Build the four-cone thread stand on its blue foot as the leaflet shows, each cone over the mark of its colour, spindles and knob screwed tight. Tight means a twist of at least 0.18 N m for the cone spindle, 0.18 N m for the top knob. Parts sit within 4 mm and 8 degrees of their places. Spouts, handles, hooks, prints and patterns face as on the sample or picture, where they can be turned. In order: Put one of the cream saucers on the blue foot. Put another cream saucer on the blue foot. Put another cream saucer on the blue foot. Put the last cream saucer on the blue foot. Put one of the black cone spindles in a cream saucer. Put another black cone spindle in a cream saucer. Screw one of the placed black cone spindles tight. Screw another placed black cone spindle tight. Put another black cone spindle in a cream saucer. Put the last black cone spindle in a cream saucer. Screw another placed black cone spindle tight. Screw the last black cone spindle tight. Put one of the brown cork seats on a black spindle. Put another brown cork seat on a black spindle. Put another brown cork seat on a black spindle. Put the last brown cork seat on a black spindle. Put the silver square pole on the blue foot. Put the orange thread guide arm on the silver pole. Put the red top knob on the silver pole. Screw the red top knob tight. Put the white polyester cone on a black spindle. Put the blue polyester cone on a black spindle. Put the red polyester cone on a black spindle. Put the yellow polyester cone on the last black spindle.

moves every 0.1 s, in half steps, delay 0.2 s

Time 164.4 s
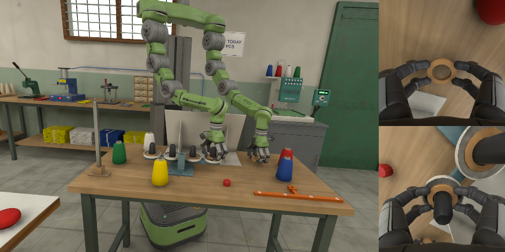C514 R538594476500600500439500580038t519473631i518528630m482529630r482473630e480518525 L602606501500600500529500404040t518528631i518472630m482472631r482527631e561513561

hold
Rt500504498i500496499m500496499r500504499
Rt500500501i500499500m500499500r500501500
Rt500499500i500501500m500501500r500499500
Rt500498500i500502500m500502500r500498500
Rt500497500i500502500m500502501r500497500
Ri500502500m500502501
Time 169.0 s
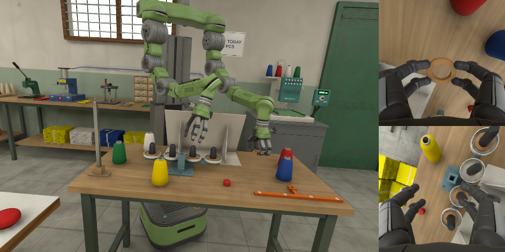C514 R506561459466590473473519595074t518450647i518541647m482541647r482459647e471515529 L598588490501600500527500404040t518528631i518472631m482472631r482527631e560508555

R384440446472526528500t500509500i500488500m500488500r500512500 L480430458502512500500
R386438446475522525500t500511500i500495500m500495500r500505500 L479434462500514500500
R387436451475520525500t500512500i500495500m500495500r500505500 L472440466500514502500i499506498m499507498r499495499
R387430459473518526500t500512500i500497500m500497500r500503500 L462444470500512502500
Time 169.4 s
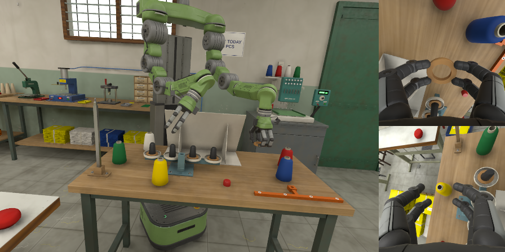C514 R482549447444575465488534593049t518462647i518527647m482527647r482473647e468514528 L594573481501600500520500402040t518528631i518472631m482472631r482527631e560502549

R389420468469520531500t500502499i500495499m500495499r500505499 L449448473500510500500
R394414479466522535500t500505498i500490497m500490497r500510497 L438454478500510500500i499506498m499507498r499495499
R397406490463524540500t500502500i500499500m500499500r500501500 L426458481500508500500i499506498m499507498r499495499
R403402500460522545500t500506499i500497499m500497499r500503499 L421464484i499506498m499507498r499495498
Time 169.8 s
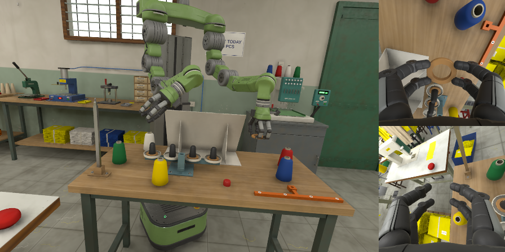C514 R459533439427556461493550586034t518472647i518522646m482523646r482477646e464514528 L585562474501600500511500401040t518528631i518472631m482472631r482527631e556498546

R407398507458520551500t500500501i500505502m500504502r500496502 L417470487500504500500i499506498m499507498r499495498
R411396517459516558500t500502500m500503501r500497501 L416474489i499507498m499507498r499495498
R414396521460512560500 L416480491500504502500i499506498m499507498r499495499
R418398522461506562500 L414486490501506502500i499506498m499507498r499495499
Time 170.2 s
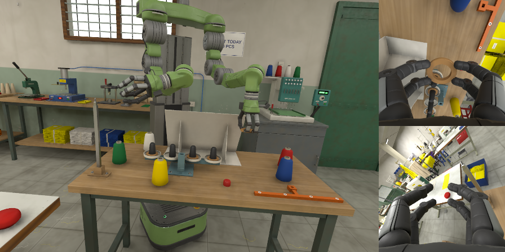C514 R439512439409519463486569571028t518476646i518521646m482521646r482479646e460516530 L569555470501600500507500400040t518528631i518472631m482472631r482527631e549497546

R424406522468500562500 L414494490501508502500i499506498m499507498r499495499
R434422523476496556500 L414502490500508500500i499506498m499507498r499495498
R446440519484492547500 L415512493500512500500i499506498m499507498r499495498
R458462518490492539500 L419520494500514500500i499506498m499507498r499495498
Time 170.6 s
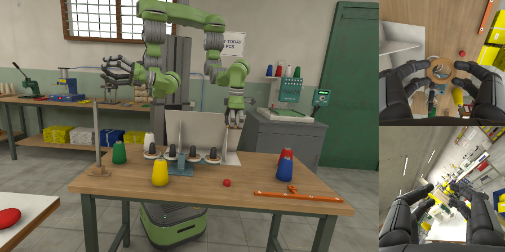C514 R422491443410472467458573553030t518477646i518523647m482523647r482477647e455519538 L552553468501600501503501400040t518528631i518472631m482472631r482527631e542497544

R473490516494492533500 L422528499500514502500i499506498m499507498r499495498
R484518514496490530500 L423532503500514502500i499506498m499507498r499495498
R490546516502486533500 L423534511500512502500i498507498m498507498r498495499e469508507
R493570519506480541500 L421536517498510501500i498506498m498507498r498495499
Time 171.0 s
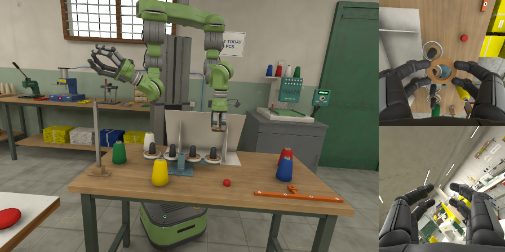C514 R414485446422448465437563546030t518477646i518523647m482523647r482477647e452521545 L534558466501600501494501400040t518528631i518472631m482472631r482527631e536498543

R492594523513472547500 L422534521498508500500i498506498m498507498r498495499
R491610527524464552500 L424534524500508500500i498506498m498507498r498495498
R493618529538460547500 L426532522500508502500i498506498m498507498r498495498
R495618528550460538500 L430532523500506502500i498506498m498507498r498495498
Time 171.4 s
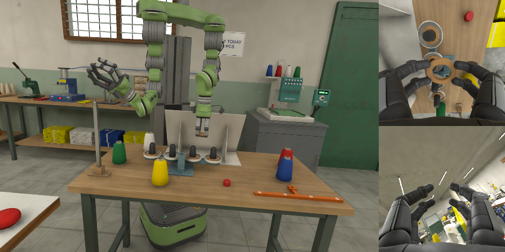C514 R413497448443432454418543539030t518477646i518523647m482523647r482477647e452523553 L520565469501600500487501401040t518528631i518472631m482472631r482527631e531500545

R497614526559464529500 L436530523500506502500i498506498m498507498r498495498
R497614526567468519500 L438528524500506502500i498506498m498507498r498495498
R498616524574472511500 L440528524500506500500i498506498m498507498r498495499
R496610524574478500500 L443524523i498506498m498507498r498495499
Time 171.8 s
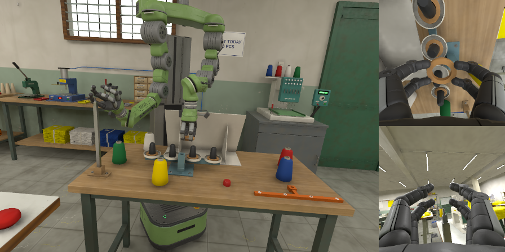C514 R413525453482446418402504519030t518477646i518523647m482523647r482477647e463523563 L504572473501600501482501402040t518528631i518472631m482472631r482527631e524503547

R497602522569486495500 L448522520500504502500i498506498m498507498r498495499
R497582518558492492500 L459518516i498506498m498507498r498495498
R498564514547496493500 L468514512i498506498m498507498r498495498
R499542510534498494500 L479508511498502500500i498506498m498507498r498495498
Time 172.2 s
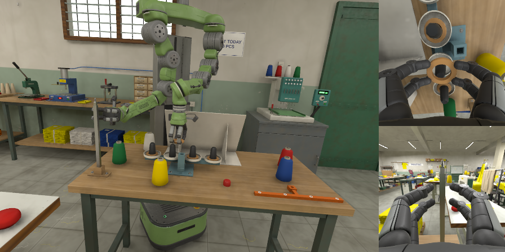C514 R412548457494492401400498506030t518477646i518523647m482523647r482477647e471519562 L492578477500600501479501402040t518528631i518472631m482472631r482527631e519504548

R502526509521500497500 L486504507i498506498m498507498r498495498
R501510504511500499500 Li498506498m498507498r498495499
R501502502 L499498504i498506498m498507498r498495499
Li498506498m498507498r498495499
